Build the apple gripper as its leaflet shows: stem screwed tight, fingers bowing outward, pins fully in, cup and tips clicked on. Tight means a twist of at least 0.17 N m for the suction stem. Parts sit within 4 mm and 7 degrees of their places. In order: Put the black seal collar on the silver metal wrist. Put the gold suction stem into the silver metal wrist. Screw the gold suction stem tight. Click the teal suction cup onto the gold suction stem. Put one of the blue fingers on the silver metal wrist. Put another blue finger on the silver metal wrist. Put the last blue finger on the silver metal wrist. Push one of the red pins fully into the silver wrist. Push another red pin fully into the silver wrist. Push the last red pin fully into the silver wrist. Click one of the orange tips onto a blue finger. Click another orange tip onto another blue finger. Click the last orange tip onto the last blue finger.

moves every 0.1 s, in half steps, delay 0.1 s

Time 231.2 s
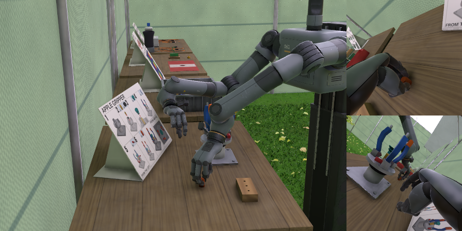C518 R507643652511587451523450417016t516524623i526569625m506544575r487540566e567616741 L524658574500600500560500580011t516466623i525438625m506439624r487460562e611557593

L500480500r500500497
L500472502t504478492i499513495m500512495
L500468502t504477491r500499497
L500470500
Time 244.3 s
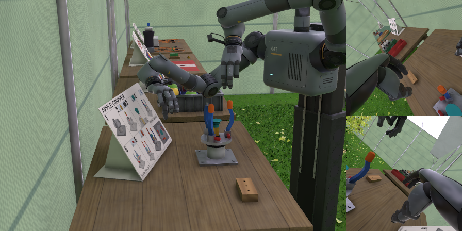C518 R494609621517587454534451420075t517501623i528594625m506592624r487540566e536606717 L549581613502600497521502598033t517478623i526429624m506429624r487460567e626506594

R423434516506514504500t500514500i499488500m500488500 L521446518502546500500
R411424523508518503500t500508500i499488500m500489500 L523444518502554500500
R404420529510520503500t500506500i499494500m500495500 L523446518502558500500
R400426536510522503500t500504500i500495500m500496500 L523446518502562500500e574510470
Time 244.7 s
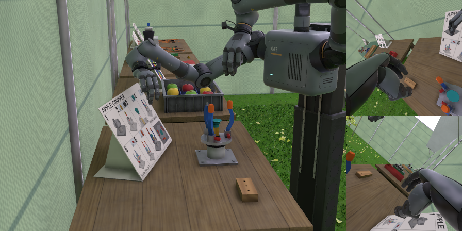C518 R475594625510590458525457413049t517513623i527579625m506578624r487540566e528591714 L554569617501600498556501583033t517478623i526429624m506429624r487460567e640505588

R399434544510524503500i500497500 L521448516502562500500e572516470
R400442552512526503500t500499500i500499500m500500501 L521448516502560500500e564522471
R402454562514528503500t500504500i500497500m500497500 L521448518502558500500
R411466563514526503500t500502500i500499500m500499500 L519450517502552500500
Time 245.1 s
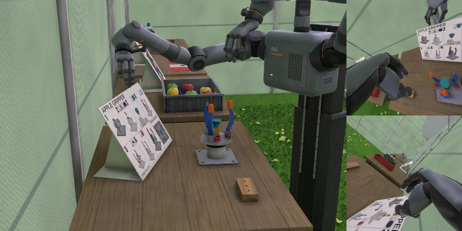C518 R453581636502594465509465407045t517515623i526577625m506577625r487540566e523570711 L558558620500600499587501550033t517478623i526429624m506429624r487460567e654509582

R436484555510520503500t500506500i500497500m500497499 L515462513502536500500
R459496543508516501500t500501500i500499500m500501500 L509474507502520500500
R469506537506514502500i500501500m500501500 L507482508502512498500
R469504535506512502500t500498500i500501500 L507482508500512498500
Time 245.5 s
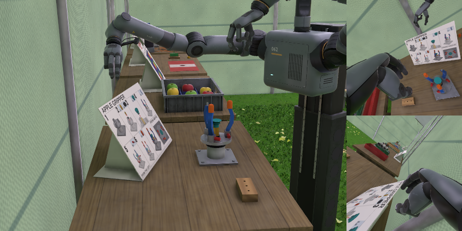C518 R442579647497596471496471404040t517519623i526575625m506576624r487540566e523559710 L561551623500600500595500532033t517478623i526429624m506429624r487460567e658512580

R473504534508512501500e498458506 L506482506500512500500
R468510553510518499500e498478528 L508482505502510500500
R457532588512526499500 L511480507502508500500
R456552606512530497500 L507484508500506500500
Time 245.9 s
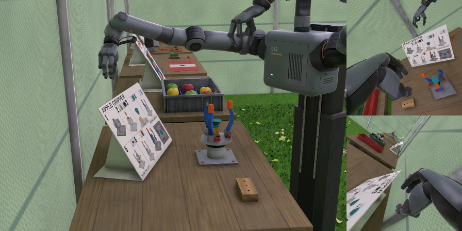C518 R434583659494598479484478404042t517517623i526576625m506576624r487540566e522555716 L563547624500600500597500525033t517478623i526429624m506429624r487460567e660512580

R468568609512528497500
R482578604512526497500
R493582595512524497500
R503586588510522497500
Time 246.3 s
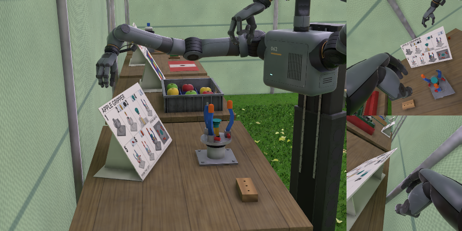C518 R429599682493599489464487407042t517517623i526576625m506576624r487540566e522571735 L562546625500600500597500523033t517478623i526429624m506429624r487460567e660512580

R511592585510520495500
R512598583508520495500
R514602579508518495500
R518604573508516495500e531536558
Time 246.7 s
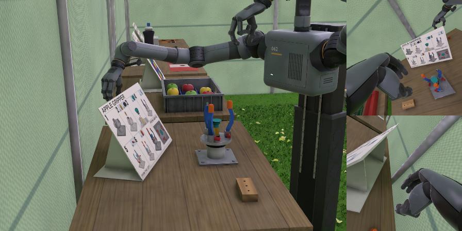C518 R432620699495600495451493413042t517517623i526576625m506576624r487540566e528582751 L563546624500600500597500523033t517478623i526429624m506429624r487460567e660512580

R521606565508516495500e530532550
R518600549506514496500e527530532
R513590533504512498500
R507570515
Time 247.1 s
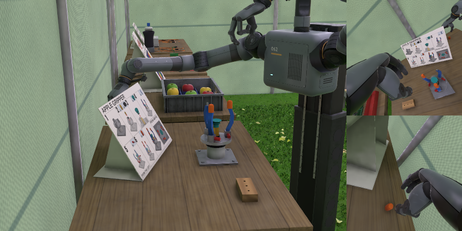C518 R435642711498600499442498418042t517517623i526576625m506576624r487540566e533588758 L563546624500600500597500523033t517478623i526429624m506429624r487460567e660512580

R502546506502502500500i500499500
R500524500t500502500m500499500
Rt500508499i500496499m500497499r500500499
Rt500503500i500499500m500499500r500500501
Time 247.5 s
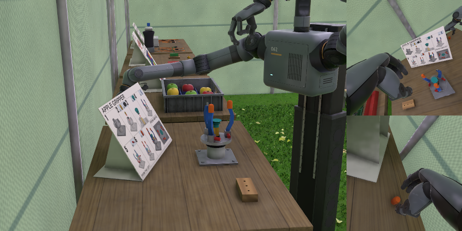C518 R436648711498600500441499419041t517518623i526575625m506576624r487540566e534591757 L562546624500600500597500524033t517478623i526429624m506429624r487460567e660512580

Rt500508499i500496499m500496499r500500499
Rt500497501i500501501m500500501r500500501
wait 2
R500500500
R500504500
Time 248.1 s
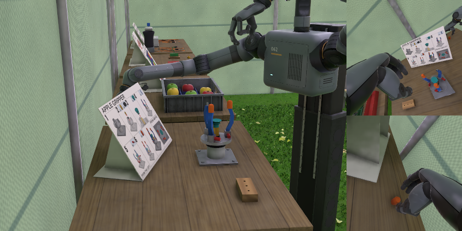C518 R436648711498600500441499419038t517520624i526574625m506574625r487540567e534591757 L563546624500600500597500524033t517478623i526429624m506429624r487460567e660512580

R498510498500500498500
R498520498
R496530498
R498534498
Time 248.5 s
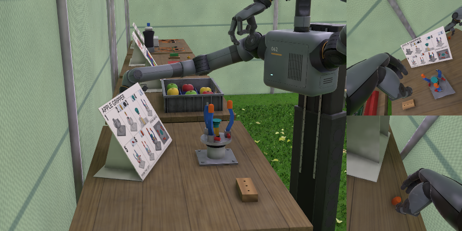C518 R435651711499600500441499419038t517519624i526574625m506574625r487540567e533592754 L563546624500600500597500524033t517478623i526429624m506429624r487460567e660512580

R498532500
R500524500
R502516500
R500506500500500500500
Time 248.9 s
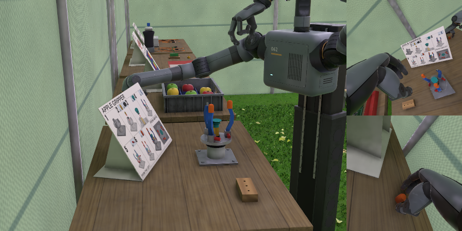C518 R435657711499600500441499419038t517519624i526574625m506574625r487540567e533594752 L563546624500600500597500524033t517478623i526429624m506429624r487460567e660512580

Rt500504500i500495500m500497500
Rt500506500i499493500m500494500
Rt500506500i499493500
Rt500505500i499493500m500494500
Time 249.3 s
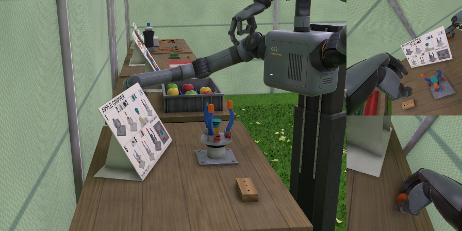C518 R435658711499600500442499419030t517524624i526569625m506570625r487540567e533594751 L563546624500600500597500524033t517478623i526429624m506429624r487460567e660512580

Rt500505500i499493500m500494500
Rt500505500i499493500m500494500
Rt500505500i499492500m500494500
Rt500501499m500494499
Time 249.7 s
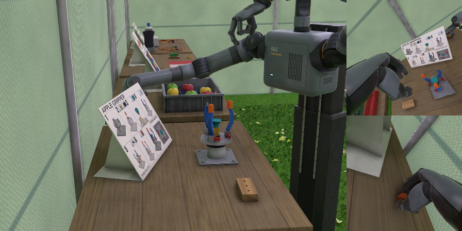C518 R435658711499600500441499419017t517529624i525562626m506563625r487540567e533594751 L563546624500600500597500524033t517478623i526429624m506429624r487460567e660512580

Ri500498499m500494500
Rm500494500
Rt500503500i500495499m500500499
Rt501515496i499489497m500496497r500500498
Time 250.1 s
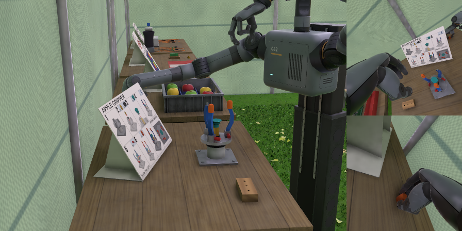C518 R435658711499600500441499419015t517527624i525560625m506557625r487540567e533594751 L563546624500600500597500524033t517478623i526429624m506429624r487460567e660512580

Rt502525492i499485495m500492495r500500497
Rt503525492i499485495m500491496
Ri499485494m500490495r500500497
R502494500t504524492r500500497
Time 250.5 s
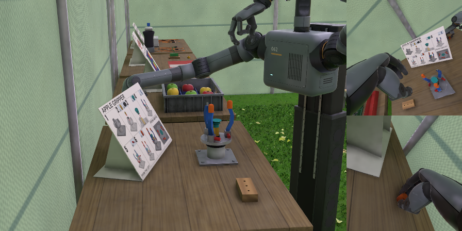C518 R435658711499600500441499419011t516530623i524558626m506557624r487540564e533594751 L563546624500600500597500524033t517478623i526429624m506429624r487460567e660512580

R502490500i499485494r500500497
R500480500t504525491i499485494r500500497
R500472500t504526491m500490495r500500497
R500468500t504526490i499484494
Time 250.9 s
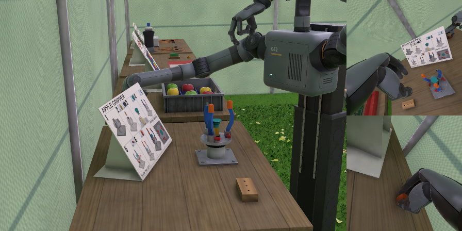C518 R435655711499600500441499419011t516530623i524557625m506557624r487540560e533593753 L563546624500600500597500523033t517478623i526429624m506429624r487460567e660512580

R500470500t505527490m500489495r500501498
R500476500i499483493r500501498
R500484500t505527490
Rt504528489m500488494r500501499
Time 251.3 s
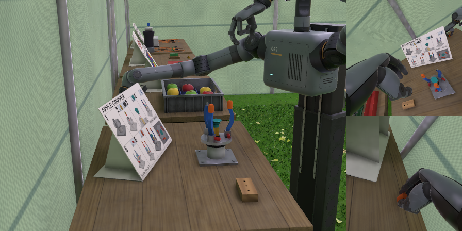C518 R435649711498600500441499419010t516530623i524557626m506557624r487541558e533591755 L563546624500600500597500523033t517478623i526429624m506429624r487460567e660512580

Rt504529489i499482493
hold
Rt505530488i498482492r500501499
R500498500t505531487i498481491m500487493
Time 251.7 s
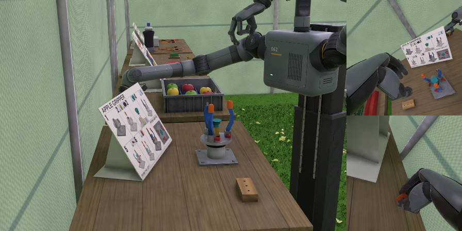C518 R435649711499600500441499419010t516530623i524557626m506557624r487542557e533591755 L563546624500600500597500523033t517478623i526429624m506429624r487460567e660512580

R500488500
R502476502
R516458505500496500500
R535442509500490500500
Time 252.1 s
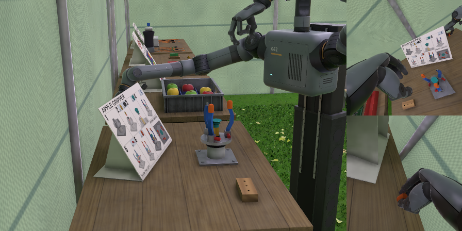C518 R435646711499600500442499419010t516531623i524557625m506557624r486543556e534590758 L562546624500600500597500524033t517478623i526429624m506429624r487460567e660512580

R562432517498486498500
R586430521498482498500e547462589
R602434518498480498500e555450592
R611440514498478498500
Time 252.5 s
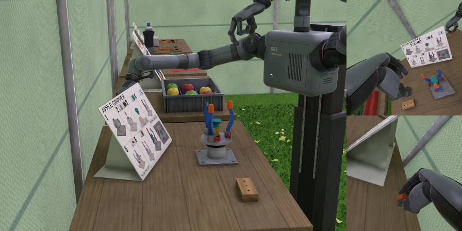C518 R450632715499600499451499413010t516531623i524557625m506557624r486543556e543582776 L562546624500600500597500523033t517478623i526429624m506429624r487460567e660512580

R615446505500476496500
R616446497500476496500
R615448489500476496500
R615448481500474496500
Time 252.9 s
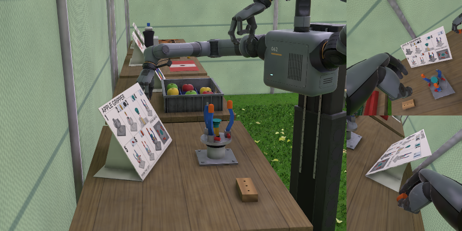C518 R474620716500600499465499406010t516531623i524557625m506557624r486543556e557572789 L563546624500600500597500523033t517478623i526429624m506429624r487460567e660512580

R612448471498474496500
R610448464498474496500
R603450452500474496500
R598450440500472496500
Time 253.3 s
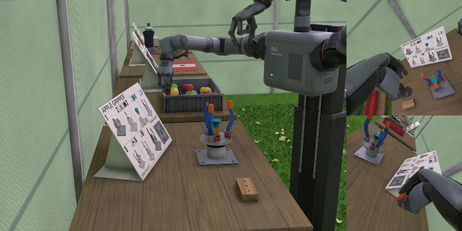C518 R498609709501600498483498401010t516531623i524557625m506557624r486543556e564574794 L563546624500600500597500524033t517478623i526429624m506429624r487460567e660512580

R589452427500472496500e484480495
R584454415500472496500e467462486
R573456406500474496500e450442476
R563460405498474496500e447418464
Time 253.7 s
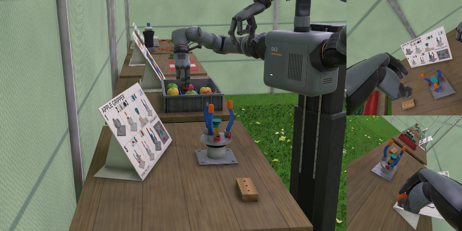C518 R517599694503600499504499400010t516531623i524557625m506557624r486543556e558567790 L563546624500600500597500524033t517478623i526429624m506429624r487460567e660512580

R546468420498480498500e457414463
R531478439498486498500e471426468
R522484450496490498500e473450468
R516484453496492498500e464502471
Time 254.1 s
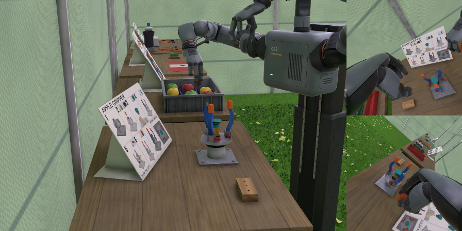C518 R527594678505600500517499401010t516531623i524557625m506557624r486543556e550550783 L563546624500600500597500524033t517478623i526429624m506429624r487460567e660512580

R516484441498488498500e436562455
R520486424498484498500t506531487e421586432
R521490406498482500500e421576410
R522496392498480500500e425560387 Le500498502
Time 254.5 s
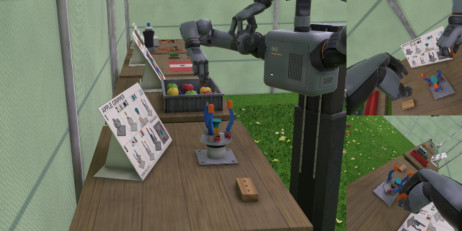C518 R531591665506600499527498404010t516531623i524557625m506557624r486543556e535565769 L562546625500600500597500523033t517478623i526429624m506429624r487460567e660511580

R520508400500480500500
R512524425500484500500
R504532454498490500500
R501532482
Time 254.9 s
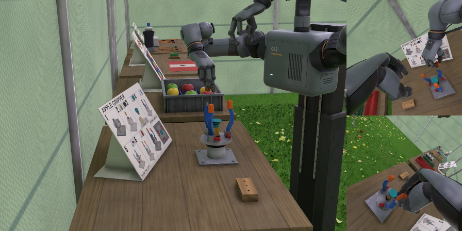C518 R535594645506600501540499408010t517531623i524557625m506557624r486543556e526573751 L563546624500600500597500524033t517478623i526429624m506429624r487460567e660512580

R498526498498498500500
R498518502
R500512500
R500508498
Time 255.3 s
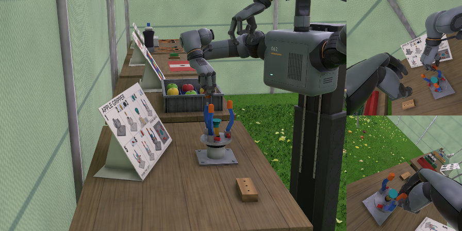C518 R535598644506600500542498409010t517531623i524557625m506557624r486543556e526575750 L563546625500600500597500524033t517478623i526429624m506429624r487460567e660512580

R500506500
hold
hold
hold
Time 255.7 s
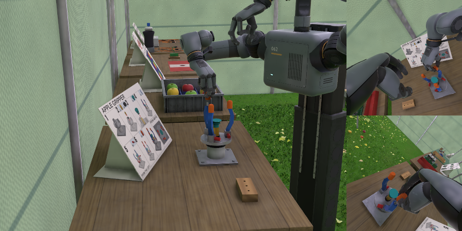C518 R535600644506600500542498409011t517530623i524558625m506557624r486543556e527575751 L563546624500600500597500524033t517478623i526429624m506429624r487460567e660512580

hold
R498502500498500498500
R498506502496500498500
R498510506496500498500
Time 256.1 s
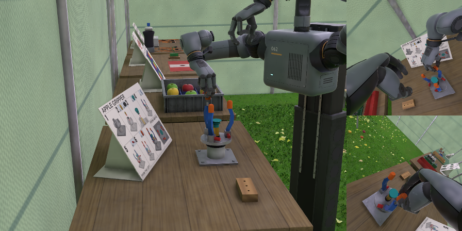C518 R535600644506600499542497409011t517530623i524558625m506557624r486543556e527576752 L563546624500600500597500524033t517478623i526429624m506429624r487460567e660512580

R497510508496500500500
R498508504
R500508500498500500500
R502508498
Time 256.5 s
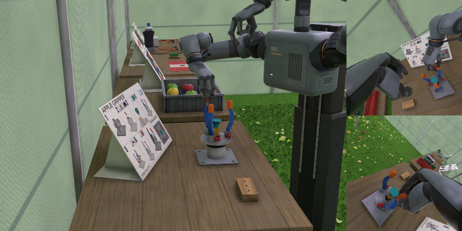C518 R534602645506600497542494409011t517530623i524558625m506557624r486543556e528577754 L563546625500600500597500523033t517478623i526429624m506429624r487460567e660512580

R500506500
R500506500
R500508502
hold
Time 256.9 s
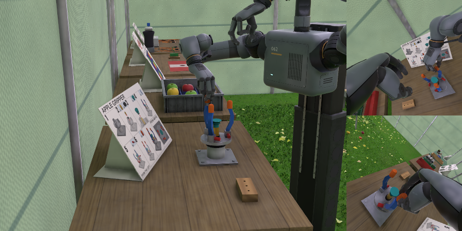C518 R534603645506600496542494409011t517530623i524558625m506557624r486543556e528577754 L563546624500600500597500524033t517478623i526429624m506429624r487460567e660512580

hold
hold
R502506498
R502510496502500500500
R502516496
